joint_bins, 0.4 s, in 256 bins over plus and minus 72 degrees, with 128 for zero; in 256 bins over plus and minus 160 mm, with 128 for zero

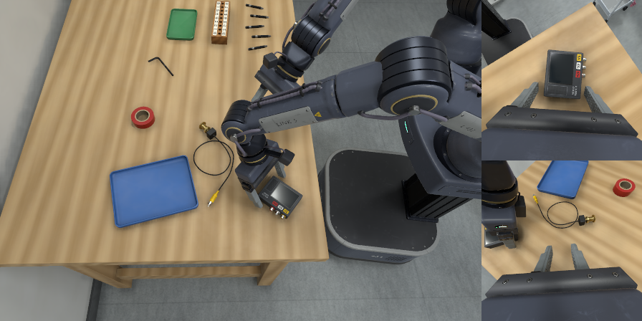R joints -20 55 4 92 -39 6 9, 575 90 82, 45 46 -77, 72 -70 0, 37. L joints -4 63 -12 66 -23 75 159, 526 262 19, -37 22 -90, 51 86 0, 92. Torso joints 509. Camera 583 592 775, 3 -46 -89, -99 -11 3

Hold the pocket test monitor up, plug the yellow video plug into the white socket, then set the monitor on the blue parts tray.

128 128 128 128 128 128 128 85 128 128 128 127 128 128 128 138 128
